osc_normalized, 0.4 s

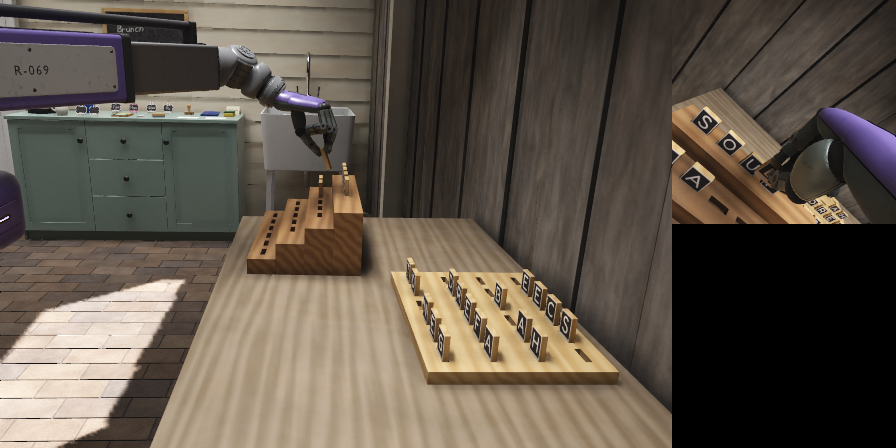R 549 580 206, 33 -11 -94, 95 5 32, 4, tips 15 38 123, 21 58 122, 4 55 123, -9 31 78, -18 32 70. Base. Camera 526 -543 382, 5 96 -29, 100 -4 3

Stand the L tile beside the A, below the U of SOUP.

[-0.064, 0.048, -0.350, -0.003, -0.007, -0.002, 1.00, 0.000, 0.000, 0.000, 0.000, 0.000, 0.000, 0.000, 0.000, 0.000, 0.000, 0.000, 0.000, 0.000, 0.000, 0.000, 0.000, 0.000, 0.000]
